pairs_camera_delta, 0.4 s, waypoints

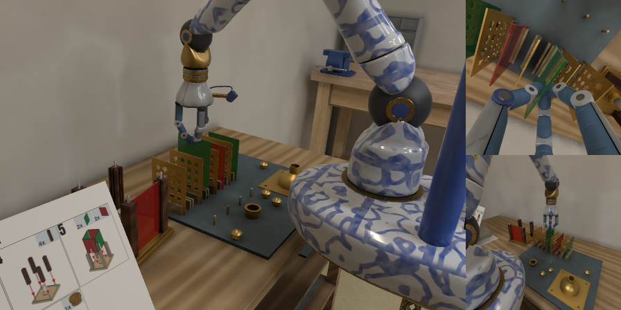R -98 -42 1045, -6 92 40, -53 31 -79, 0, tips 0 -8 147, 5 5 146, -5 5 146. Base. Camera 542, 6 -92 -39

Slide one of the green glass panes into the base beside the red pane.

position x=+2 y=-86 z=-45 rotation rx=-0.5 ry=-0.1 rz=+0.2 grip=+26 thumb thumb_x=+0 thumb_y=+24 thumb_z=-16 index index_x=-26 index_y=-17 index_z=-23 middle middle_x=+25 middle_y=-17 middle_z=-22 | base forward=+0 left=+0 turn_left=+0.0
